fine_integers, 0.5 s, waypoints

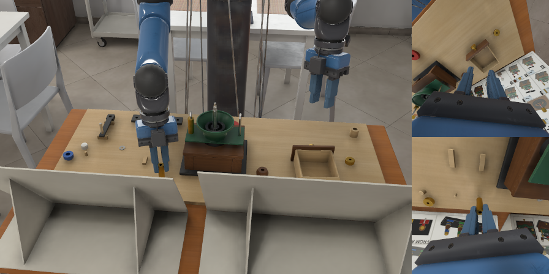R 639 -131 78, 20 6 -98, -29 96 0, 14. L 506 258 209, 20 2 -98, 70 70 16, 33. Base. Camera 1393 53 787, -78 -7 -63, -9 100 0
63870,-13111,7844,-4353,29043,523,1400,50639,25830,20914,11496,27293,1418,3281,0,0,0

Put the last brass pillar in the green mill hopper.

61181,-6241,17519,-11665,27441,1077,0,50561,25836,20969,11494,27286,1420,3281,7,9,3
